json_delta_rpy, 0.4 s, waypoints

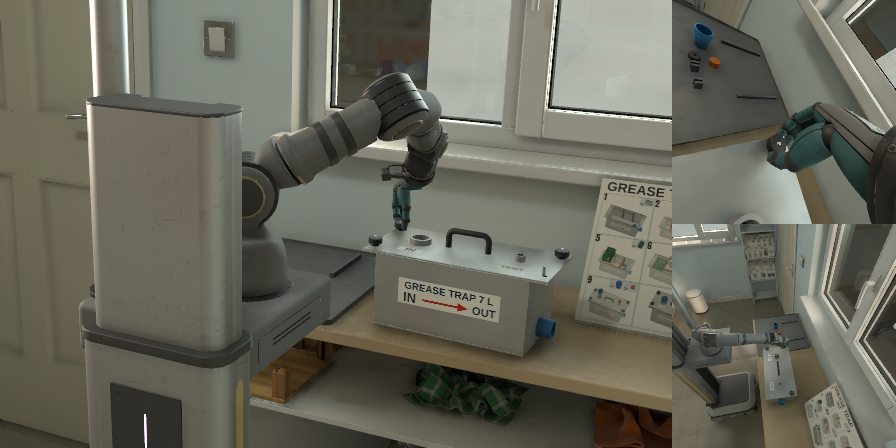R 555 -81 170, -1 0 -100, 82 57 -1, 21, tips 12 23 104, 17 57 105, 3 56 105. Base. Camera -1167 -706 692, 88 39 -28, 42 -91 3

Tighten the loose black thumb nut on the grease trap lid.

{"arm": {"position": {"x": -0.9, "y": -0.1, "z": -0.7}, "rotation": {"roll": -0.3, "pitch": -0.3, "yaw": -43.0}, "grip": 0.04, "thumb": {"thumb_x": 4.0, "thumb_y": 21.9, "thumb_z": -8.4}, "index": {"index_x": -0.7, "index_y": -15.4, "index_z": -4.2}, "middle": {"middle_x": 0.9, "middle_y": -6.7, "middle_z": -2.5}}}
